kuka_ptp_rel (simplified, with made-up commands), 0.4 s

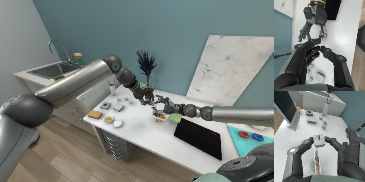R joints 15 98 -49 122 11 3 146, 547 -336 174, 79 50 -36, 61 -72 33, 23, tips 0 -22 144, 23 78 145, 0 19 146, -23 77 145. L joints 94 -3 -74 76 -70 6 121, 509 -260 283, 0 -60 -80, -64 61 -46, 0, tips 0 10 144, 23 -3 146, 0 -3 146, -23 -3 146. Torso joints 656. Camera 137 -35 650, 76 -30 -57, -36 -93 0

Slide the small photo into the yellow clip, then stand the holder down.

R: PTP_REL {A1 0.58, A2 -2.50, A3 1.51, A4 3.93, A5 -2.35, A6 -6.15, A7 -2.41}
R: GRIP(8.9)
L: PTP_REL {A1 6.31, A2 -7.34, A3 -6.75, A4 -15.59, A5 -0.32, A6 11.45, A7 -3.03}
SET_torso({t1 1.0})
